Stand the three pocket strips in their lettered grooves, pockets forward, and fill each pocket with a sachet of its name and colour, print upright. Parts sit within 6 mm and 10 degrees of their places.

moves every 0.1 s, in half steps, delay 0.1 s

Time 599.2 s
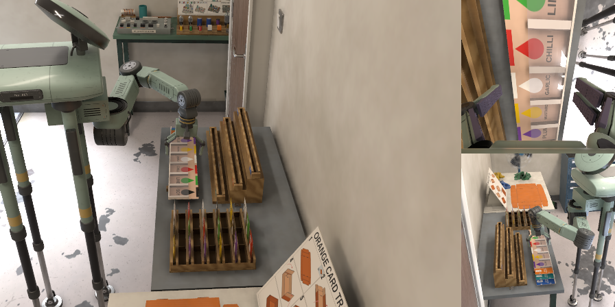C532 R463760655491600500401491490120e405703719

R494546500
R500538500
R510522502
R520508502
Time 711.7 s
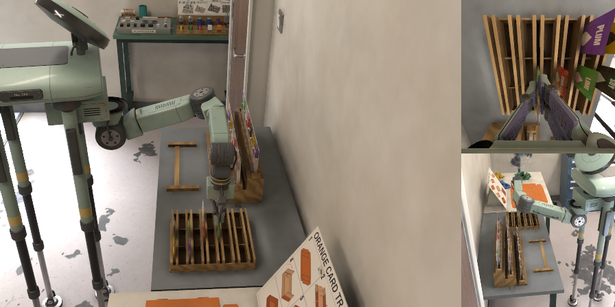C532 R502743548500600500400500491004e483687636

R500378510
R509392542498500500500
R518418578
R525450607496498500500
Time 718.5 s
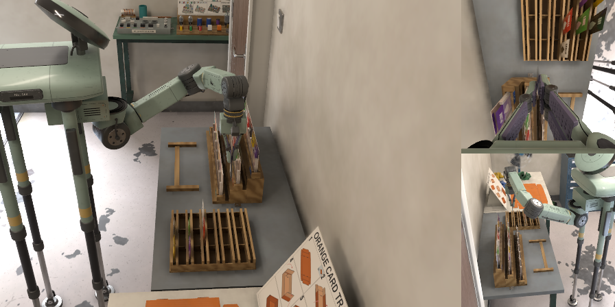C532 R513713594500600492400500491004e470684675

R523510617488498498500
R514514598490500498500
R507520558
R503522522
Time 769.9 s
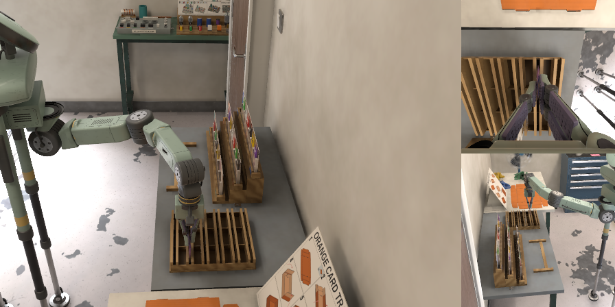C532 R480747525500600500400500491004e433696601

R500380502
R504390520
R513410552500500500500
R522440584498500500500
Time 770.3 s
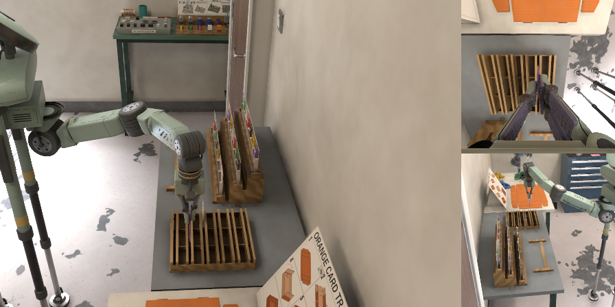C532 R480723528500600500400500491004e429686600

R527474607
R529500615496500500500
R531508621
R529508621498500502500
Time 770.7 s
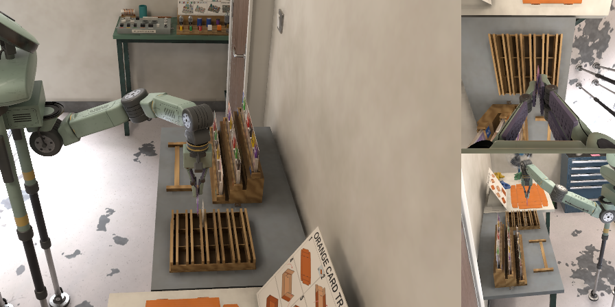C532 R486718551501600497400501491004e430684621

R529508619498500502500
R531508619498500500500
R531508621498500500500
R529508619496500500500
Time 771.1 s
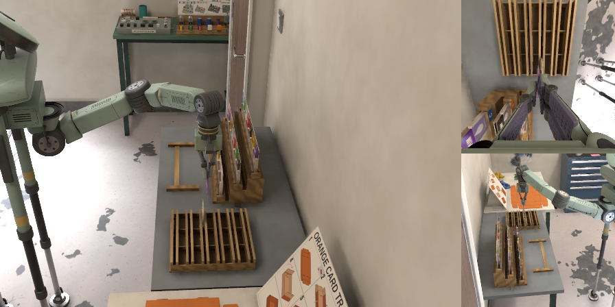C532 R492720577501600495400500491004e427686639

R527508617496500500500
R525510621496500500500
R519512620492500500500
R513516620490498498500
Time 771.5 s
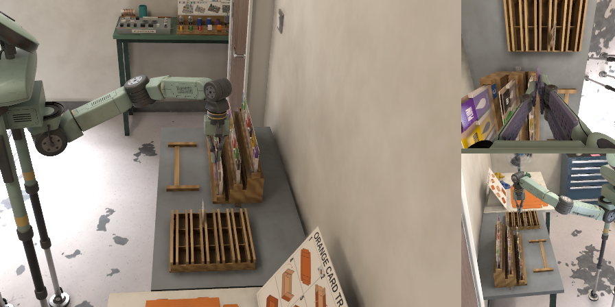C532 R498722603500600491400500491004e423689654

R509520620490500498500
R507522616492500500500
R504522598
R502522570
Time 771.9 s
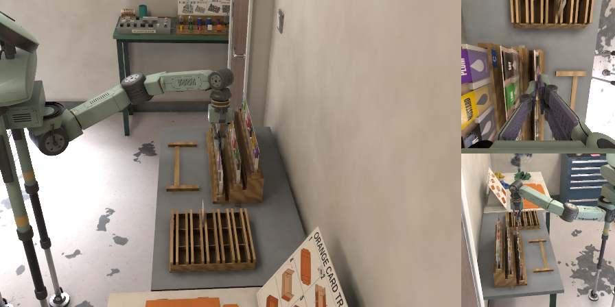C532 R500726627501599484400499490004e417694667

R501524536
R500520514
R500512508
R498510502508500500500
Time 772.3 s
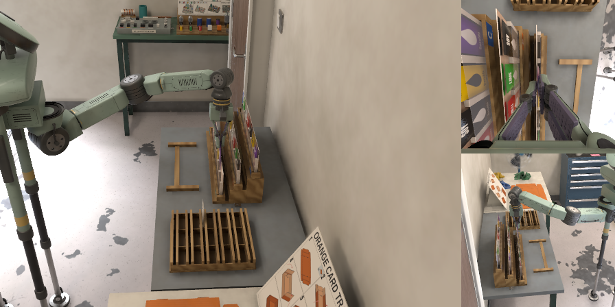C532 R500731635501599485400499490004e416696669

R500518484522500501500
R499532474526500501500
R500548480518500502500
R498548492
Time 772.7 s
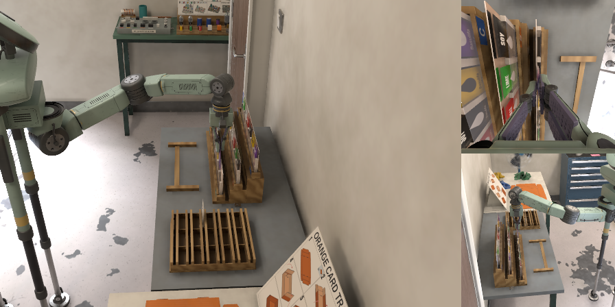C532 R500736632500600498400500490004e418695666

R500526496502500500500
R500506500
hold
hold
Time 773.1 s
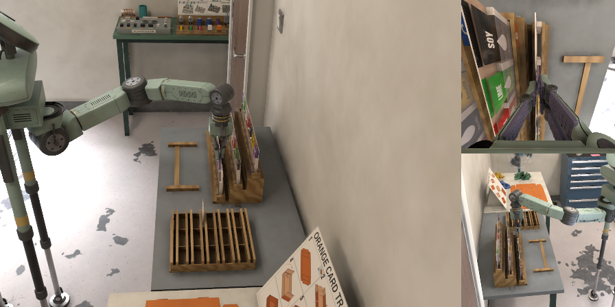C532 R499741631500600500400500490004e418697667

hold
R500500498500500500510
hold
hold
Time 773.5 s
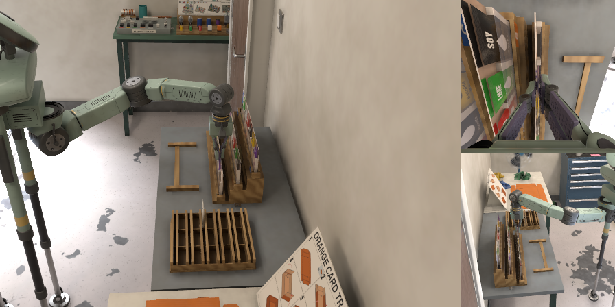C532 R500741631500600500400500490012e418697667

hold
R500498498
R495484472
R491468440
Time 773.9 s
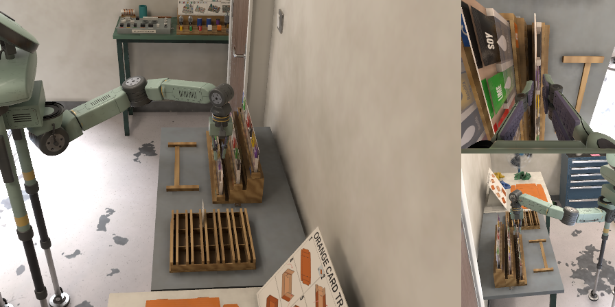C532 R499740629500600500400500490016e419696666

R486472408
R483488392
R483502386
R481502386
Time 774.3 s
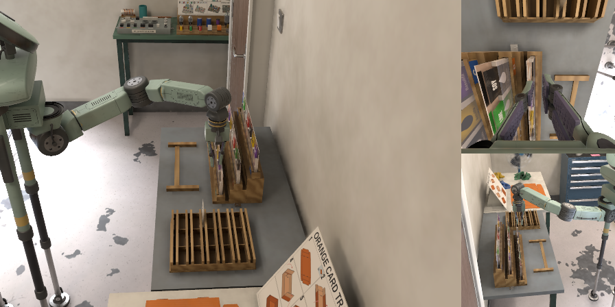C532 R496736607500600501400500490016e423693657

R479500384
R475500385
R473502385
R473504389
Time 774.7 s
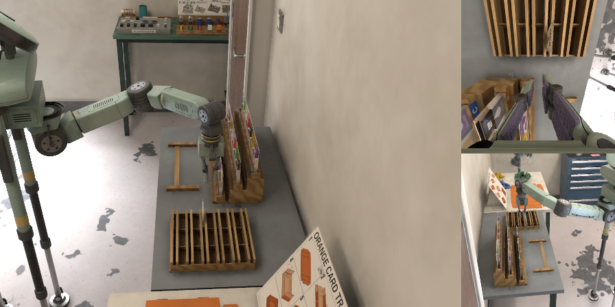C532 R491737582500600501400500490016e428692645

R480518406
R486532432
R493528462
hold
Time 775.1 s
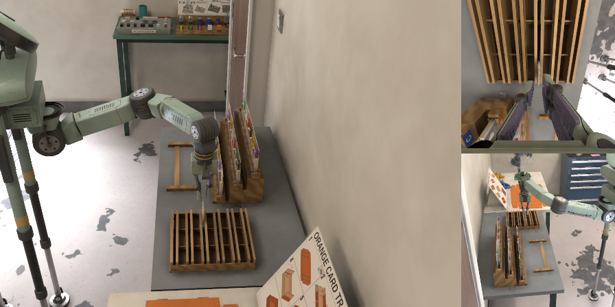C532 R488741567500600501400500490016e431694636

hold
hold
hold
hold
hold
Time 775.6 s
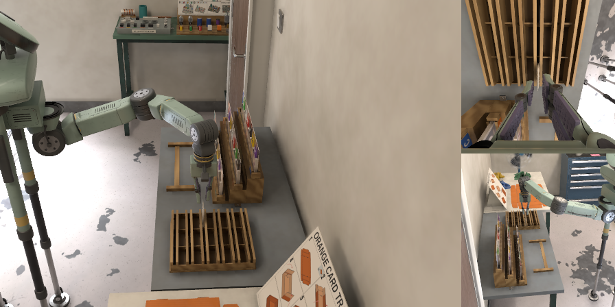C532 R487741567500600500400500490016e431694636

R502500500
hold
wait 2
R500534500
R500562500500500500484
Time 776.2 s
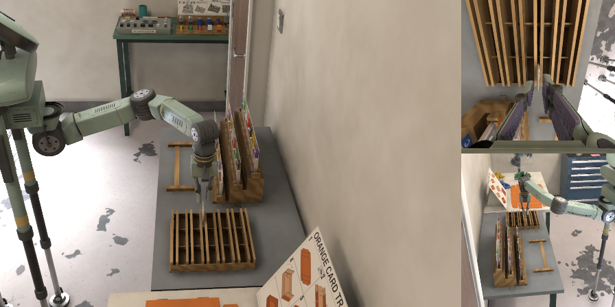C532 R488742567500600500400500490016e432695636

R500552502
hold
hold
hold
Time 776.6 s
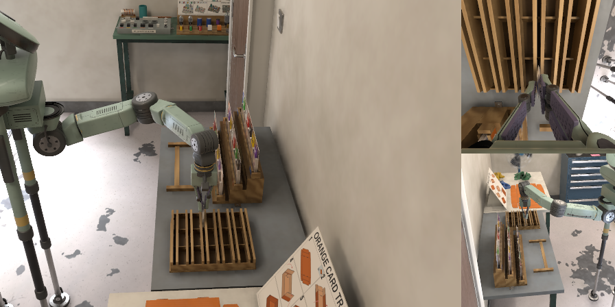C532 R488750567500600500400500490006e432698637

hold
hold
hold
R500492500
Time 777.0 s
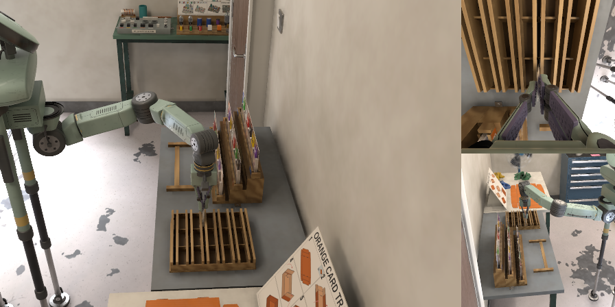C532 R488750567500600500400500490005e432698637

R500452500
R500408502
R502384506498500500500
R508386520
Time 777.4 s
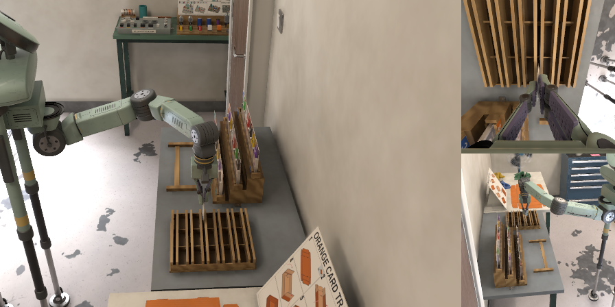C532 R488737567500600500400500490004e431691635

R525412555496500500500
R538452591494500500500
R547486613492500500500
R545504621490500498500
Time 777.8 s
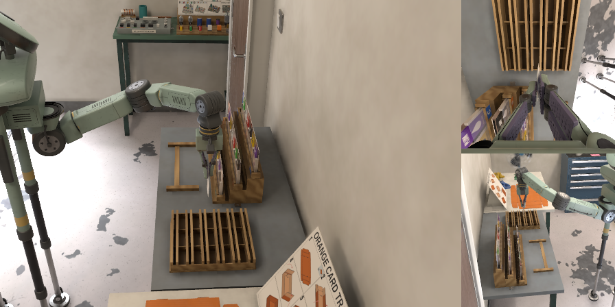C532 R494721581500600496400500490004e427687641

R535518621490500498500
R525526617488500498500
R519530610488500498500
R512526586492500498500
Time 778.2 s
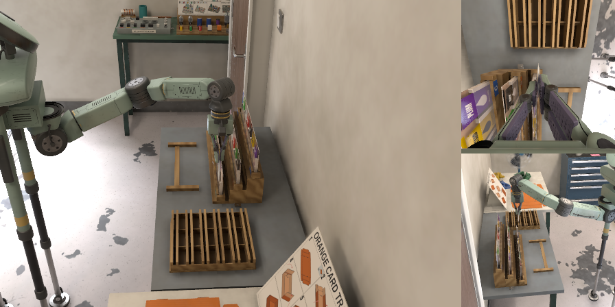C532 R501725607501599487400500490004e423692656

R507526552
R502524518500500500500
R498516508
R498508506502500500500
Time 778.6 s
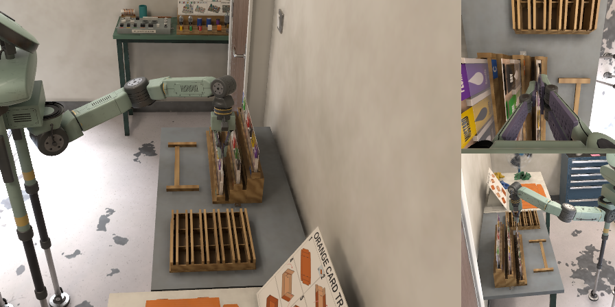C532 R502731616501599485400500491004e422695661

R500512492514500502500
R499526476526500503500
R499542476524500501500
R498552488512500500500
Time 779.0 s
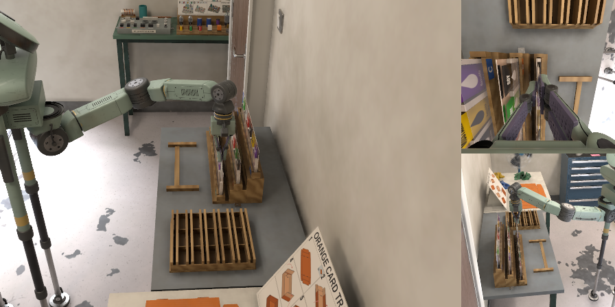C532 R502735614500600497400500491004e424695656

R498536496
hold
R500498498500500500500
R500498500
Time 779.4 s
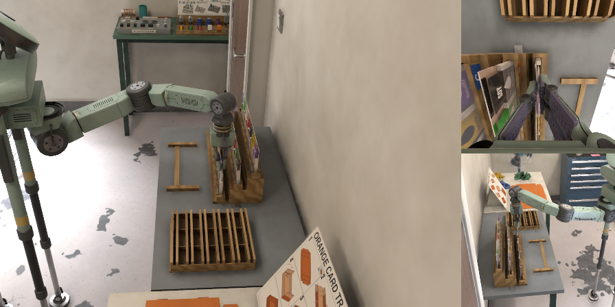C532 R501741613500600500400500491004e424696657

R500500500500500500510
hold
R500500500
hold
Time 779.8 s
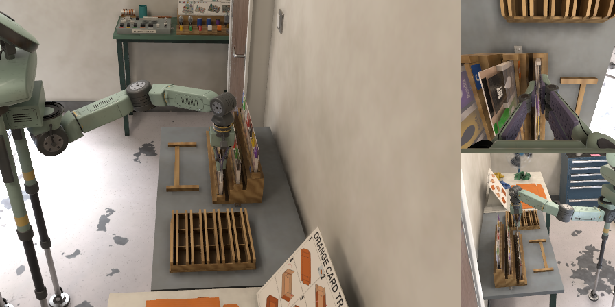C532 R501741613500600500400500491016e424696657

R498494500500498500524
R488466500500496500500
R470438499500490500500
R434438498500476500500
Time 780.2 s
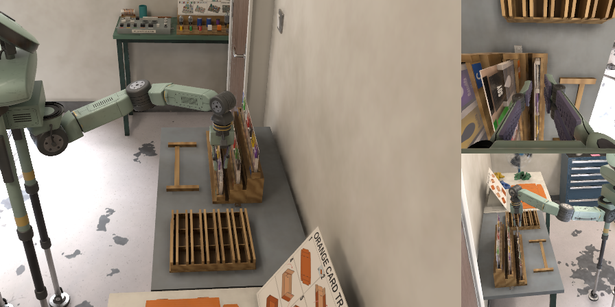C532 R498734613500600500401500487035e422693658

R402456496500462502500
R386468499500454502500
R384474497500454502500
R400480496500460502500
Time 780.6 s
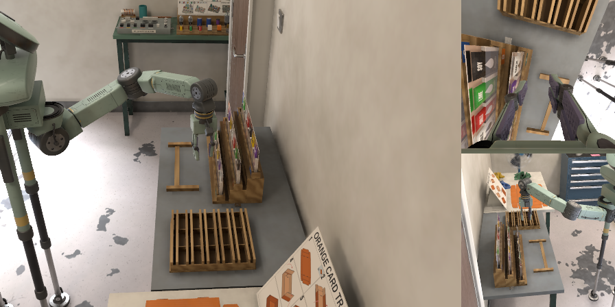C532 R479727612501600500408501461040e410685671

R426486498500470502500
R460492499498484504500
R486498500498494504500
hold
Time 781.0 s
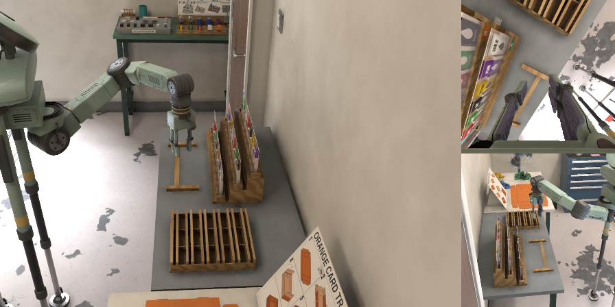C532 R466724612501600500416500445040e404682675

hold
hold
hold
hold
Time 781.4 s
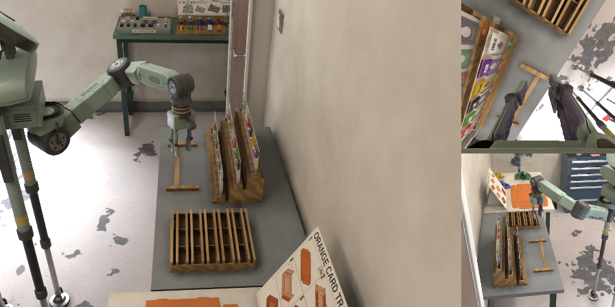C532 R466724612500600500417500445040e404682675

hold
hold
hold
hold
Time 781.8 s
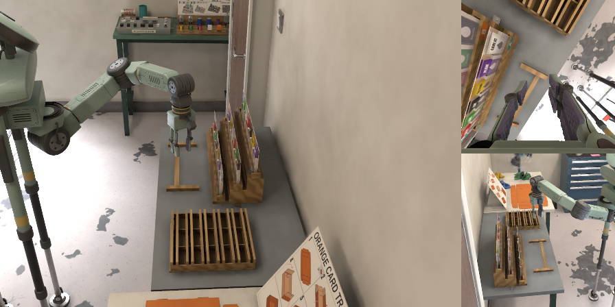C532 R466724612500600500416500445040e404682675

hold
hold
hold
hold
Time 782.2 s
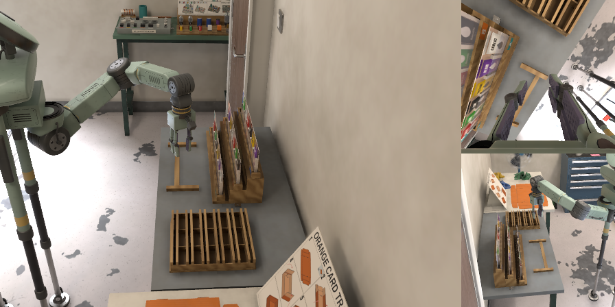C532 R466724612500600500416500445040e404682675

done
